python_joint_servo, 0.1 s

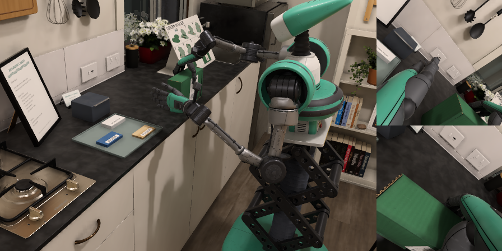R joints 87 18 -67 96 49 -99 65, 536 16 1014, -7 -1 -100, 100 0 -7, 69, tips 15 3 124, 21 88 125, 4 88 125, -13 88 122, -28 88 109. L joints -1 12 24 131 74 -56 49, 473 211 1043, 35 -94 -3, -93 -35 3, 29, tips 55 -104 74, 27 -143 97, 4 -153 102, -18 -145 97, -40 -123 85. Torso joints 231. Base. Camera -161 1501 1631, 36 -81 -46, -90 -44 6
right.servo_j([1.524, 0.319, -1.172, 1.677, 0.859, -1.727, 1.143])
right.gripper.move(0.069)
right.move_thumb(0.015, 0.003, 0.124)
right.move_index(0.021, 0.088, 0.125)
right.move_middle(0.004, 0.088, 0.125)
right.move_ring(-0.013, 0.088, 0.122)
right.move_little(-0.028, 0.088, 0.109)
left.servo_j([-0.014, 0.204, 0.410, 2.294, 1.291, -0.980, 0.849])
left.gripper.move(0.029)
left.move_thumb(0.055, -0.104, 0.074)
left.move_index(0.027, -0.143, 0.097)
left.move_middle(0.004, -0.153, 0.102)
left.move_ring(-0.018, -0.145, 0.097)
left.move_little(-0.040, -0.123, 0.085)
torso.move(0.231)
base.move(0.000, 0.000, 0.000)

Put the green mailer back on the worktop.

right.gripper.move(0.092)
right.move_thumb(0.015, -0.011, 0.123)
right.move_index(0.021, 0.102, 0.125)
right.move_middle(0.004, 0.102, 0.125)
right.move_ring(-0.013, 0.102, 0.122)
right.move_little(-0.028, 0.098, 0.106)
left.move_thumb(0.056, -0.103, 0.074)
left.move_index(0.027, -0.144, 0.096)
